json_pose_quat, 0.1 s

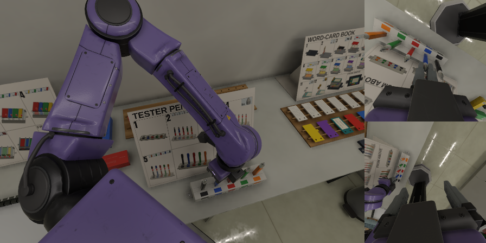R 380 -187 417, 0 0 -100, 0 -100 0, 94. L 327 56 131, 1 1 -100, -94 34 0, 11. Base. Head 36 54. Camera 110 44 670, 47 35 -81, 59 -81 0
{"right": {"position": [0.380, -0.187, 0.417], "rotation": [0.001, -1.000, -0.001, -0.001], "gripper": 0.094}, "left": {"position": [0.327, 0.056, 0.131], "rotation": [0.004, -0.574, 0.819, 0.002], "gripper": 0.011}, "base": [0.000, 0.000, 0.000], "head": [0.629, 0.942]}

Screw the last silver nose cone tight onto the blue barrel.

{"right": {"position": [0.380, -0.188, 0.416]}, "left": {"position": [0.326, 0.055, 0.130], "rotation": [0.002, -0.317, 0.948, 0.000], "gripper": 0.000}, "head": [0.626, 0.941]}
